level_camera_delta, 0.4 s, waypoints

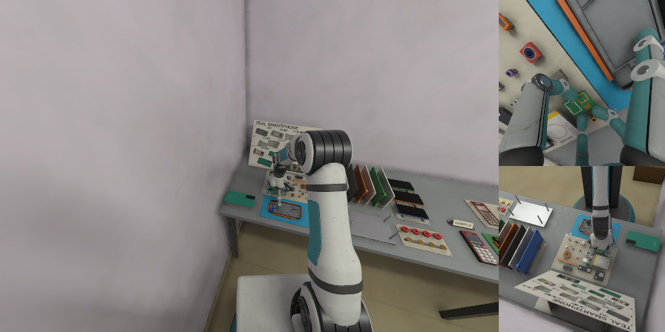R 153 771 596, 0 100 0, -97 0 26, 32, tips 0 -24 133, 107 -35 134, 14 20 132, -14 20 132, -107 -35 134. Base. Camera 780, 0 69 73, 100 0 0

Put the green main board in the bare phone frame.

R500491499500500500497t500502499i496502503m500498499r500498499l504501504 B500500500
